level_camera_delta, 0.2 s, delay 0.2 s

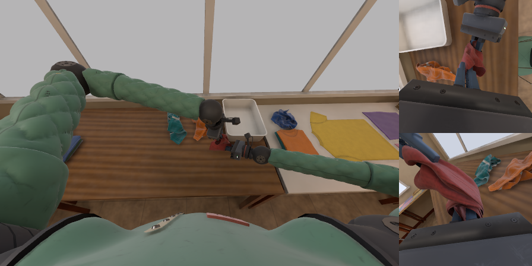R 111 617 388, -89 23 40, 46 31 83, 4. L 100 521 388, 31 93 20, -33 30 -89, 4. Base. Head 0 52. Camera 795, 0 79 61, 100 0 0

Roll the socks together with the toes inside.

R501500501489503505496 L499503498503500499498 B500500500 E500500
